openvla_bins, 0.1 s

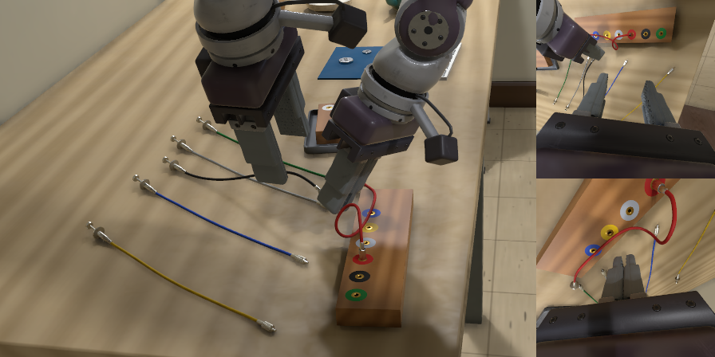R 74 20 947, -37 78 51, -68 15 -72, 5. L 12 -29 797, 24 67 70, -35 73 -58, 50. Camera 489, -10 -89 -44

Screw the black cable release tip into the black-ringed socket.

128 126 127 136 111 141 1 128 128 128 128 128 128 137
